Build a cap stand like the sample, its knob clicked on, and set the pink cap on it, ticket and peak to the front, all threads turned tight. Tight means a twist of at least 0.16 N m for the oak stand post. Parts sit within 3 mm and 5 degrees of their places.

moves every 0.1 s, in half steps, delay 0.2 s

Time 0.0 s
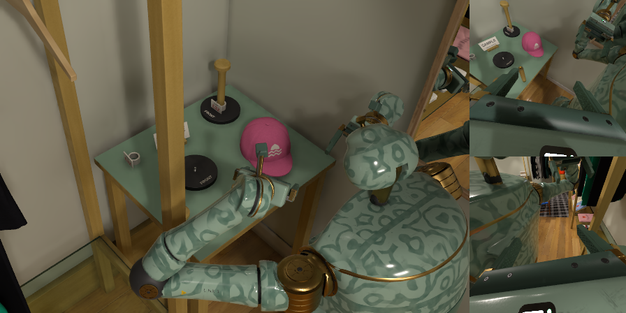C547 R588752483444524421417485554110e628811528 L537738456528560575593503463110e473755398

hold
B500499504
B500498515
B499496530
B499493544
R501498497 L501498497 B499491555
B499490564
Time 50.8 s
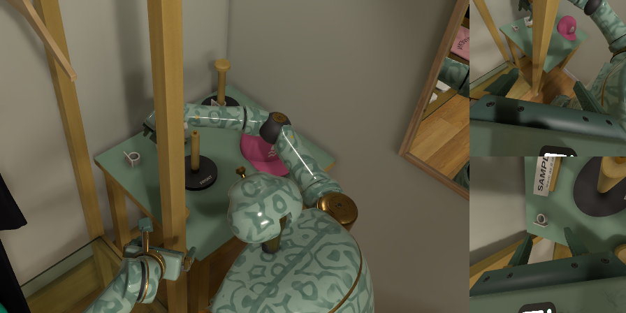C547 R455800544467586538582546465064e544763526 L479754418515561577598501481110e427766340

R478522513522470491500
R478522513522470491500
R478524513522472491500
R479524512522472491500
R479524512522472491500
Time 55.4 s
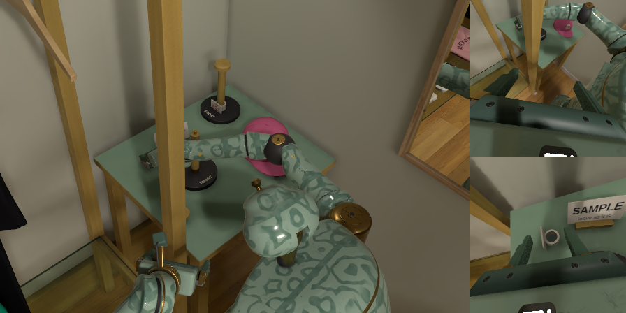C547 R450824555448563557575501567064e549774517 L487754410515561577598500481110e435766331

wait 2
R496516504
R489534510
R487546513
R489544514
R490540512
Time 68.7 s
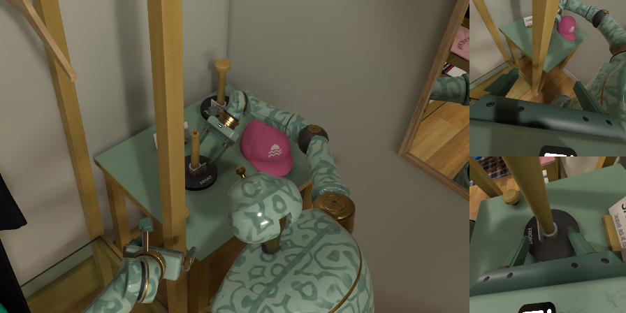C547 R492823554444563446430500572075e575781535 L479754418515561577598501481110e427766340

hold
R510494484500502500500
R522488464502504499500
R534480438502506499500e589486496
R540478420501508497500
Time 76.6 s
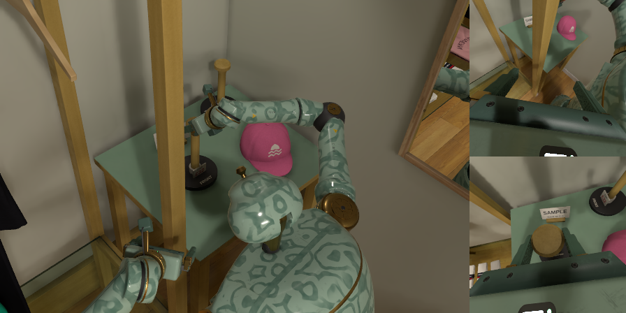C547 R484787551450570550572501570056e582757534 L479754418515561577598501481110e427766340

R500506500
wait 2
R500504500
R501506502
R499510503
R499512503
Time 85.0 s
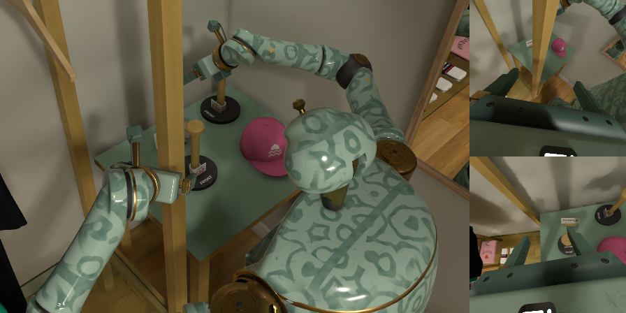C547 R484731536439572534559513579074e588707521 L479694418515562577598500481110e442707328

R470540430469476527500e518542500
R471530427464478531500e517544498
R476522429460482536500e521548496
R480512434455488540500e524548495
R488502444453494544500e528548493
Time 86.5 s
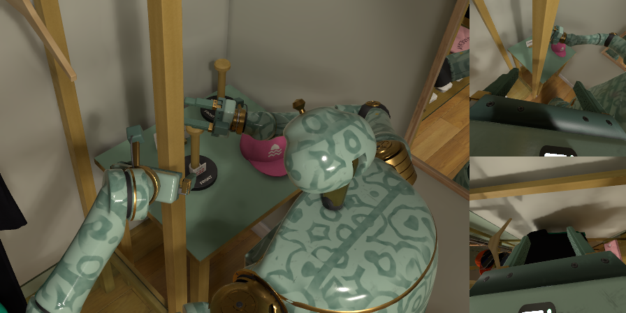C547 R483743519402485513487599510074e608741515 L479694418515562577598500481110e442707328

R606578579469562504500e537522479
R613584569472562498500e537518479
R617584556479560493500e532516479
R622582542483556488500e530514480
R620576530486552485500e530510483
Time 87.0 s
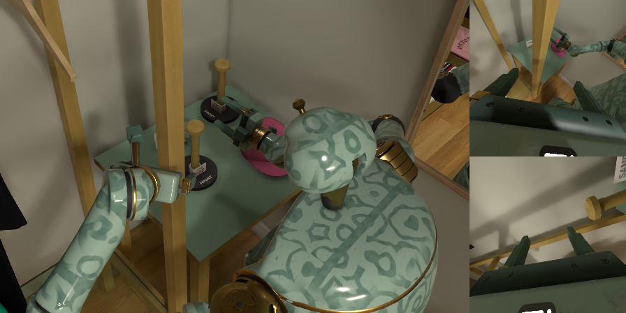C547 R508761541425491565478597489074e618747509 L479694418515562577598500481110e442707328

R614568517488548481500e528508484
R607560509490542480500e523508484
R597550503492536479500e521506485
R586540497494532479500e518506487
R573532495496526479500e515504490
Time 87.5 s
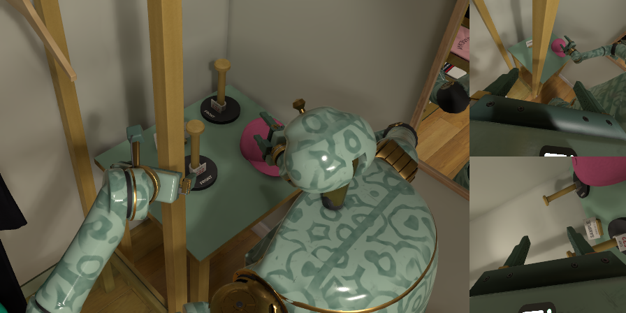C547 R538781548461509591487598485074e626749505 L479694418515562577598500481110e442707328

R562524494498520483500e512502492
R548516494498516487500e508502494
R533510495498512492500e506502495
R519506497499508494500e503502496
R508504498
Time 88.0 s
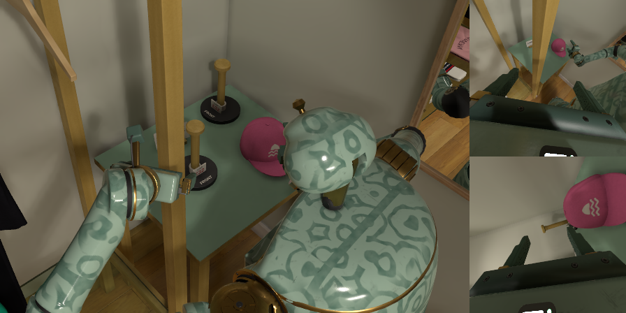C547 R557789547483516597500599483074e631749502 L479694418515562577598500481110e442707328

hold
hold
R500498500
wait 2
R500520500500500500510
R499542498500500500523
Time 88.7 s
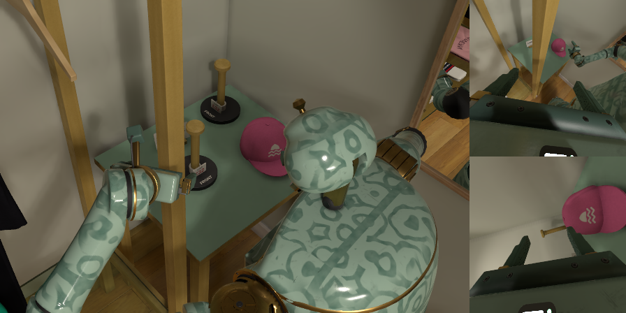C547 R559789547487517598502599483074e631749502 L479694418515562577598500481110e442707328

R499568498
R500584500500498500509
R501592497
R501588497500500500504e470540484
R501572497
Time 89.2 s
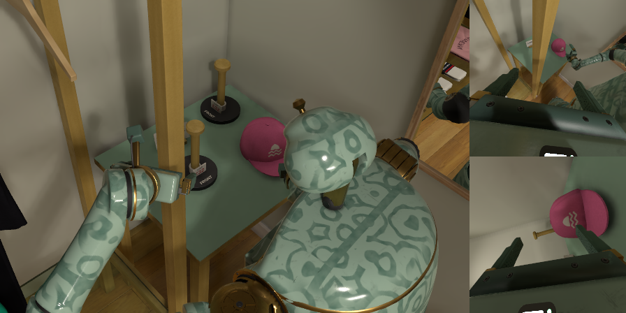C547 R559805547486517598502599484106e627756499 L479694418515562577598500481110e442707328

R500550500
R500526500
hold
hold
hold
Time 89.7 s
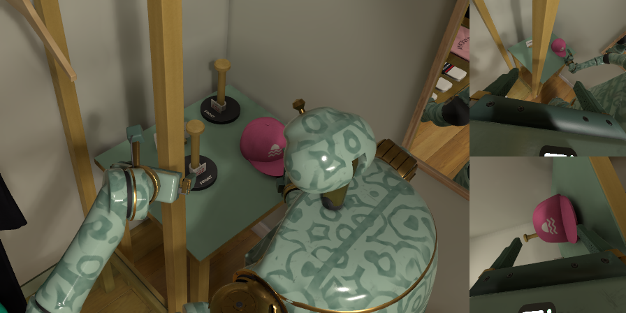C547 R559819547487516598502599484110e621764495 L479694418515562577598500481110e442707328

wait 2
R499510503
R499520507
R498518514
R497512521498500501500
R496506524
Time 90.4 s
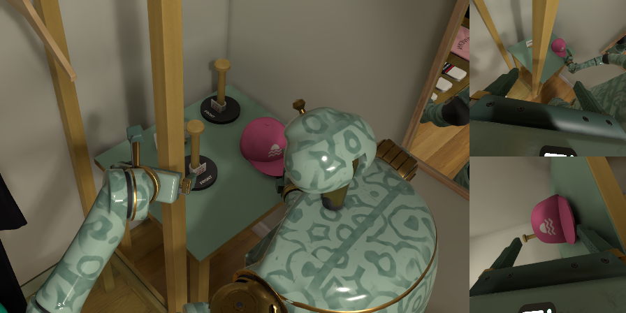C547 R559822547487517598502599483110e620765495 L479694418515562577598500481110e442707328

R496502524
R498502528
R498502528
R500502518
hold
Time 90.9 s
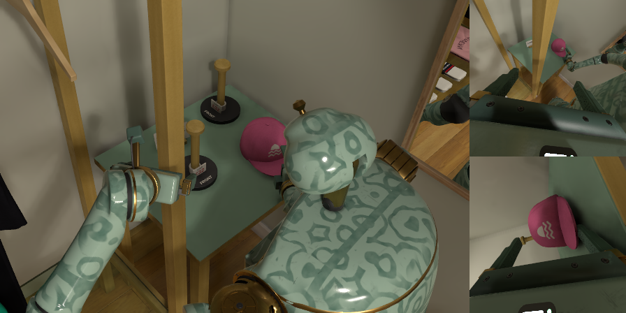C547 R558823553487517598502598483110e618765496 L479694417515562577598500481110e442707328

hold
hold
hold
R501500506503500501468
hold
R499500503
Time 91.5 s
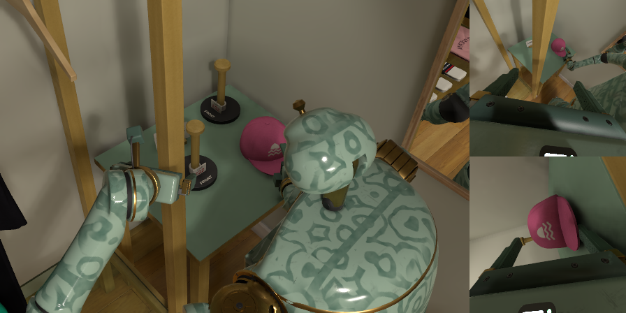C547 R558823555487518597502598482109e618764497 L479694417515562577598500481110e442707328

hold
R501498497
hold
R500500500500500500467
hold
R500498500
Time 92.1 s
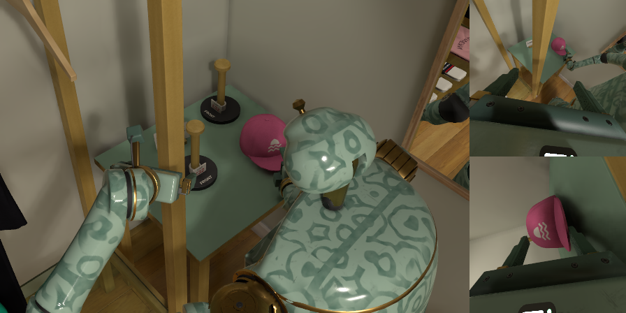C547 R558823556487517598502599483078e617765497 L479694418515562577598500481110e442707328

hold
R502498499500500500467
hold
hold
R500498500
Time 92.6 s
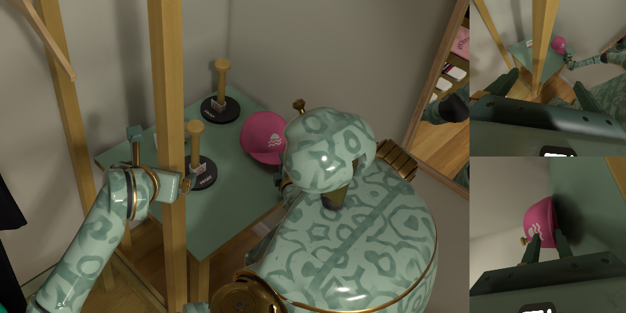C547 R558823556487517598502599483015e617764497 L479694418515562577598500481110e442707328

R500498500500500500489
hold
hold
R500498500
hold
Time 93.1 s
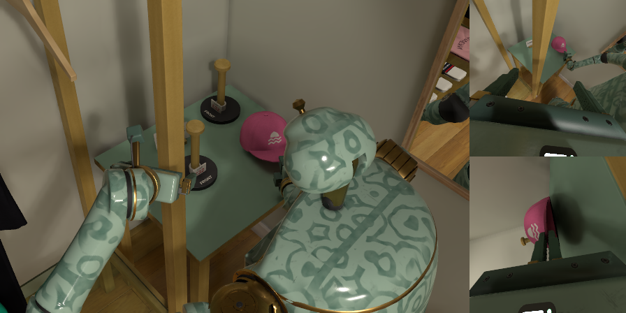C547 R558823556487517598502599483006e617764497 L479694418515562577598500481110e442707328

hold
R500490500
R500472500
R502460499
R502456499
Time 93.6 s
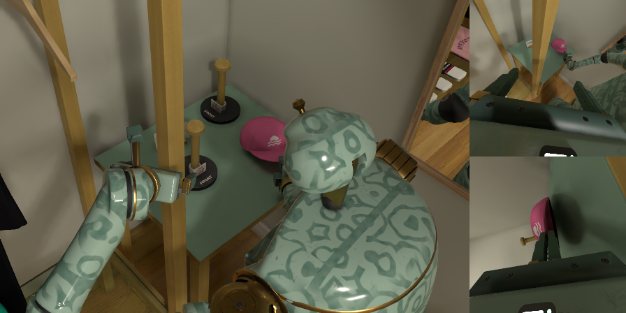C547 R558822556487518598502598482004e618764497 L479694418515562577598500481110e442707328

R500466500
R500484500
hold
hold
hold
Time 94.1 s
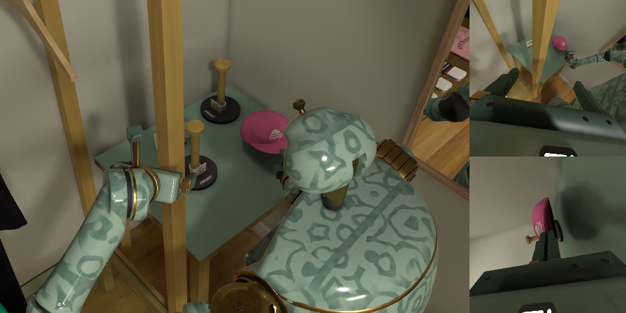C547 R558814555487518597502598482003e622760499 L479694418515562577598500481110e442707328

hold
R495488503503498501507
R487476509e497486513
R478462513504496500500
R470452517504494500500
R462442519505490502500
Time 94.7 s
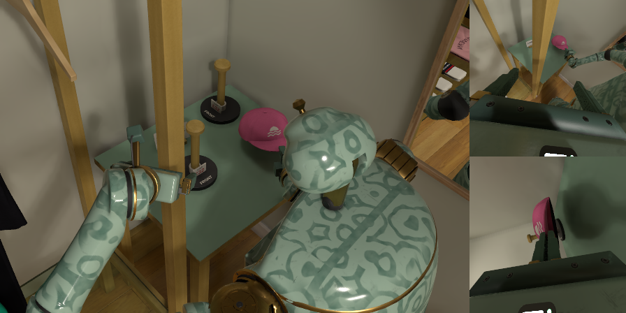C547 R556811557485517598502599483004e621759500 L479694418515562577598500481110e442707328

R456432520508490503500
R448426517508490503500
R443426515507488501500
R438428511507488501500
R436428505508488503500e478484518
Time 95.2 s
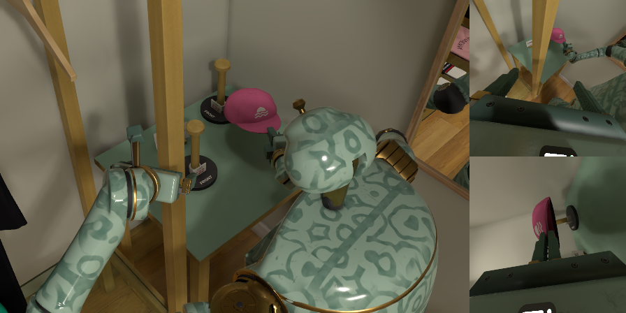C547 R544794561477512597502599488004e620754504 L479694418515562577598500481110e442707328

R434432497506488504500e472488516
R430436490506488504500e469494513
R427442478508488503500e464502509
R427448469508488503507e461508506
R430456454506490504500e460512500
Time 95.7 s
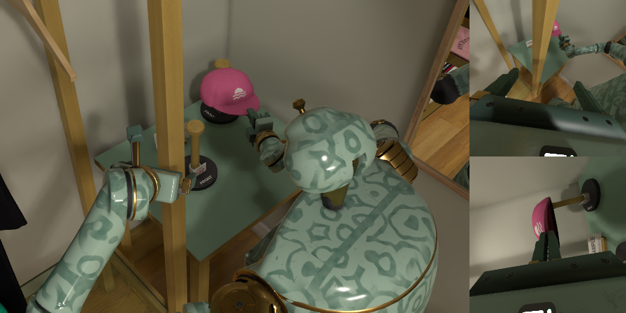C547 R526777561466506594501600494004e614750509 L479694418515562577598500481110e442707328

R436466443506490504500
R446480428506488504500
R460494419506488504500
R480504414506488504500
R496510415506490504500
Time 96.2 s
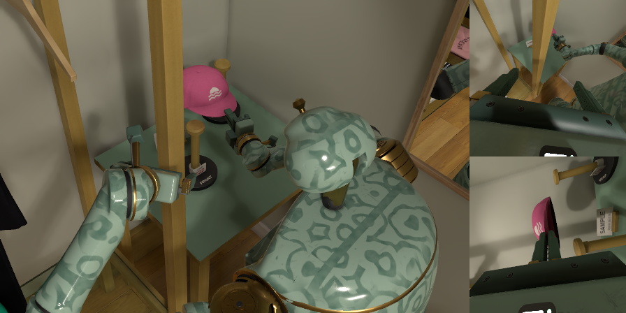C547 R510768546457501590499600499004e604754508 L479694418515562577598500481110e442707328

R509516424506490504500e509520487
R516516438506492504500e513512491
R518512455504494503500
R515508468503496501500
R509504482
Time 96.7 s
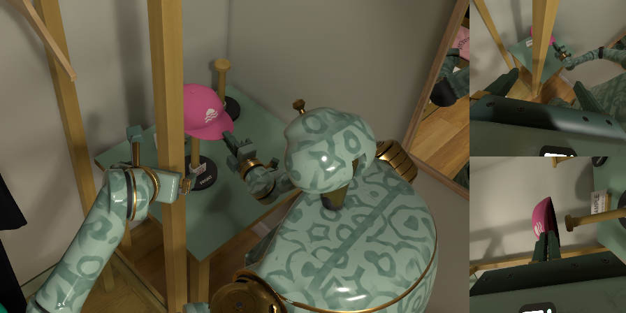C547 R510772526449495586496600504005e604760504 L479694418515562577598500481110e442707328

R504502494
hold
R501498502501500502500
hold
hold
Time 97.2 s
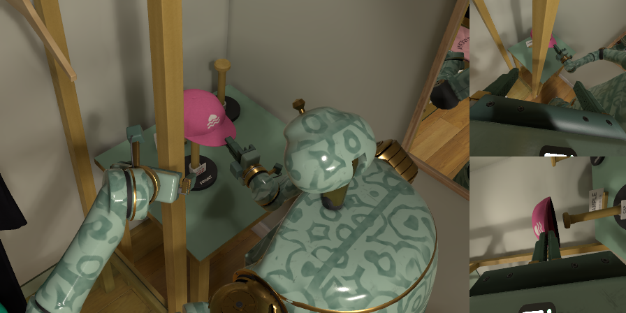C547 R512773523448494585496600504005e606761502 L479694418515562577598500481110e442707328

hold
R500506500502498504500
R500512500504498504500
R503524501
R503534501501500502500
R500544500
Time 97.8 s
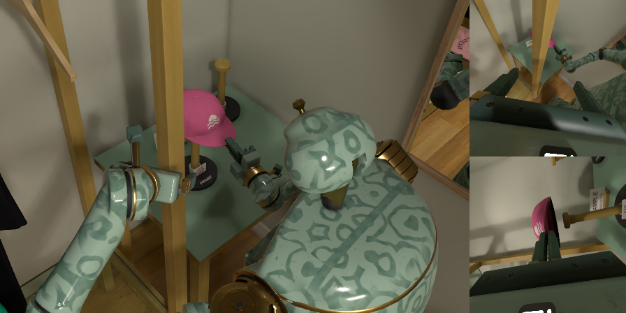C547 R512774524447492585494600506005e606762502 L479694418515562577598500481110e442707328

R500554500
R502558499
R502556499
R501548497e486512489
R499540498
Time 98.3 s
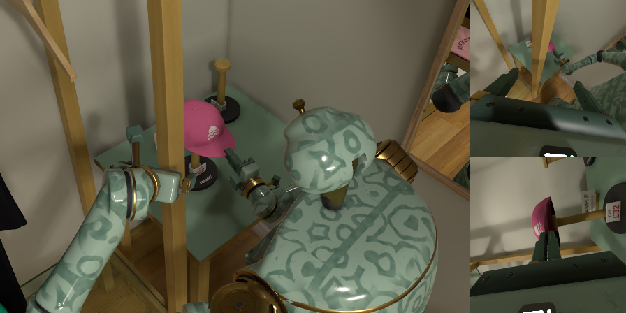C547 R512786524448491585493600506005e605766498 L479694418515562577598500481110e442707328

R500528500
R502520499
R502510499
R500502500
hold
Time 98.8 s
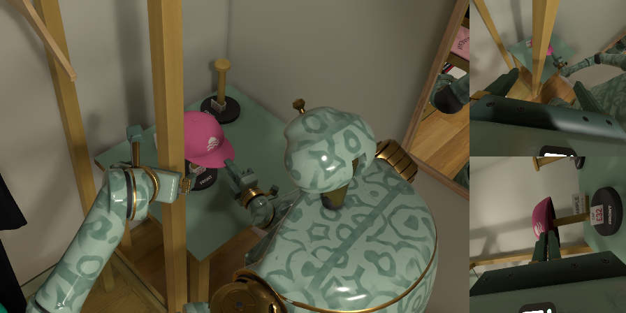C547 R512796524448491585493600506005e602769496 L479694418515562577598500481110e442707328

hold
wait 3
R500500500
R500502500
R500504500
R502504499
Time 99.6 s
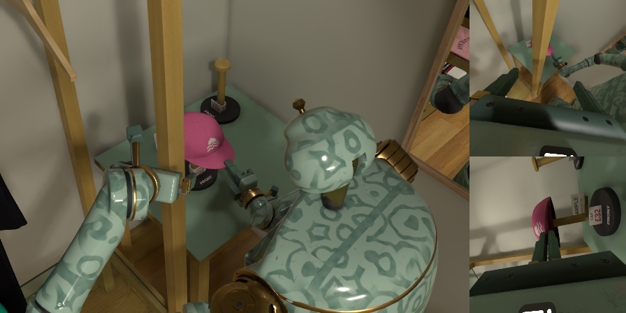C547 R512797524448492585493600506005e602769496 L479694418515562577598500481110e442707328

R502504499
hold
R500500500
R500500500501500502540
R500500500503500501540
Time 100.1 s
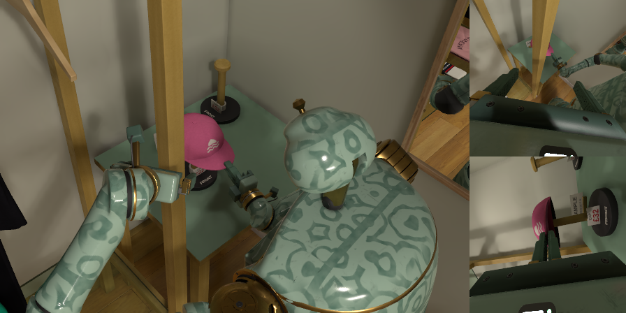C547 R512798524448492585493600506005e602769495 L479694418515562577598500481110e442707328

R500498500502500499540
R502498499500500500540
R503498501500500500540
R500500500500500500512
R500500500
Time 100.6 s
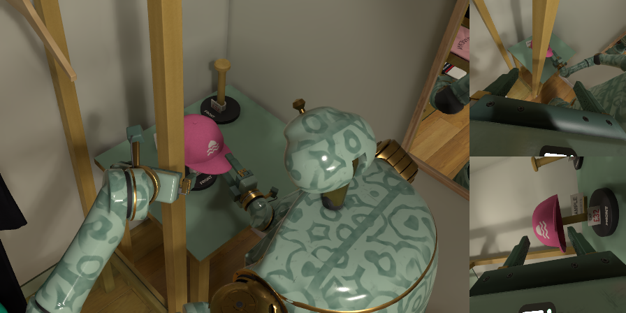C547 R512798524448491585493600506086e602769495 L479694418515562577598500481110e442707328

hold
hold
hold
R507500487
R514500475
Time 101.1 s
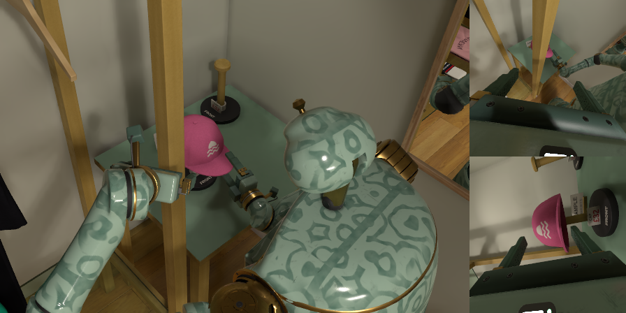C547 R512798524448491585493600506088e602769495 L479694418515562577598500481110e442707328

R520502468
R524504463
R529506454
R533504446e521510483
R532504448
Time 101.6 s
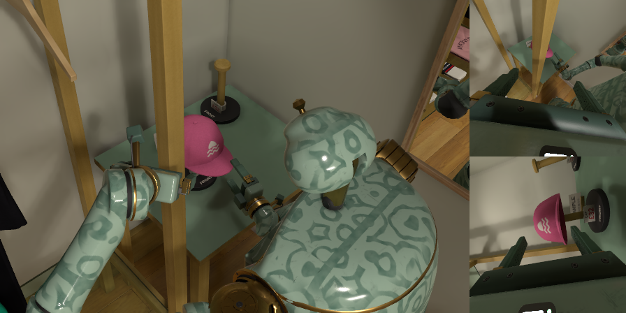C547 R517799517448491585494600506088e605771493 L479694418515562577598500481110e442707328

R526504458
R513502478
R505500493
hold
hold
